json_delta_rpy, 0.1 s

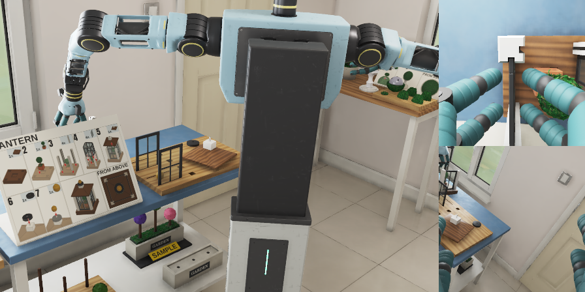R 490 -313 447, 30 95 -12, 88 -22 43, 112, tips 19 -66 131, 19 66 131, -19 66 131, -19 -66 131. L 316 676 167, 13 18 -98, 70 -71 -4, 17, tips 19 16 131, 19 -17 131, -19 -16 131, -19 16 131. Base. Camera -1341 139 879, 91 1 -41, 3 -100 5

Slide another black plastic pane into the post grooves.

{"left": {"position": {"x": 0.0, "y": -0.1, "z": 13.3}}}
